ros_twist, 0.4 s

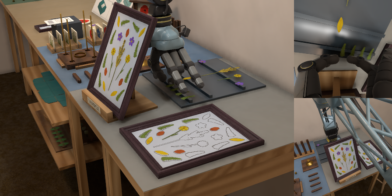R 715 87 34, 2 -12 -99, 22 -97 12, 20, tips 0 -23 158, 30 122 160, 0 20 161, -30 123 159. Camera 252 -1013 560, 30 85 -44, 93 -36 -4

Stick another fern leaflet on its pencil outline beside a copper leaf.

twist: {linear: {x: 0.000, y: 0.000, z: -0.032}, angular: {x: 0.00, y: 0.00, z: -0.04}}
gripper: {position: 0.020}
thumb: {thumb_x: 0.000, thumb_y: 0.000, thumb_z: 0.000}
index: {index_x: 0.000, index_y: 0.000, index_z: 0.000}
middle: {middle_x: 0.000, middle_y: 0.000, middle_z: 0.000}
ring: {ring_x: 0.000, ring_y: 0.000, ring_z: 0.000}
